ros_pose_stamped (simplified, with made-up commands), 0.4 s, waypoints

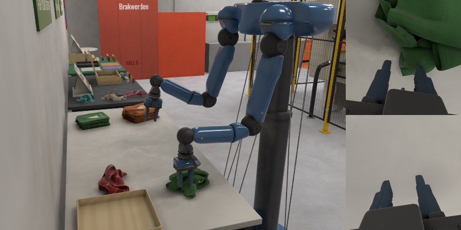R 509 -290 198, 17 1 -99, 98 -4 17, 40. L 480 230 64, 0 0 -100, -100 -4 0, 40. Base. Camera 908 1433 800, -28 -91 -31, -96 30 0
right_pose: {position: {x: 0.5088, y: -0.2898, z: 0.1980}, orientation: {x: 0.718, y: 0.691, z: 0.064, w: 0.057}}
right_gripper: {position: 0.0402}
left_pose: {position: {x: 0.4801, y: 0.2299, z: 0.0636}, orientation: {x: -0.723, y: 0.691, z: 0.001, w: 0.002}}
left_gripper: {position: 0.0401}
base: {forward: 0.0000, left: 0.0000, turn_left: 0.000}

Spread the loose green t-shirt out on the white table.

right_pose: {position: {x: 0.5076, y: -0.2903, z: 0.1980}, orientation: {x: 0.718, y: 0.691, z: 0.064, w: 0.057}}
right_gripper: {position: 0.0397}
left_pose: {position: {x: 0.4770, y: 0.2255, z: 0.0340}, orientation: {x: -0.723, y: 0.691, z: -0.001, w: 0.004}}
left_gripper: {position: 0.0397}
base: {forward: 0.0001, left: 0.0004, turn_left: 0.000}
